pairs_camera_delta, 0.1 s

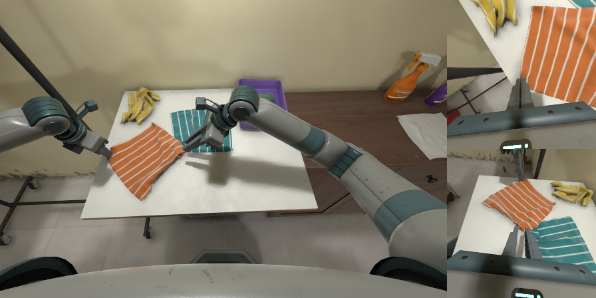R -118 -13 658, -65 38 66, 9 -82 56, 19. L -411 15 694, -3 34 94, 92 38 -10, 2. Base. Head 0 56. Camera 1446, 0 -56 -83

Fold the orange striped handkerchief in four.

R: position x=+11 y=+21 z=+2 rotation rx=+0.4 ry=-2.7 rz=-1.5 | L: position x=+0 y=+0 z=+0 rotation rx=+0.0 ry=-0.1 rz=+0.0 grip=-2 | base forward=+0 left=+0 turn_left=+0.0 | head pan=+0.1 tilt=-0.2
